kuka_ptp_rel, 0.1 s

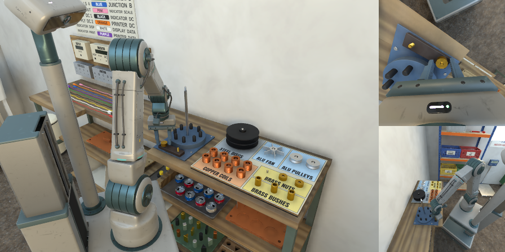R joints -56 13 10 122 -3 46 -5, 233 356 40, 0 -1 -100, -95 30 0, 40. Torso joints 370. Base. Camera 78 -622 668, 23 84 -49, 96 -29 -4

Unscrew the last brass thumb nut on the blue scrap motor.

PTP_REL {A1 -1.54, A2 -0.08, A3 -1.68, A4 0.04, A5 0.28, A6 -0.01, A7 11.76}
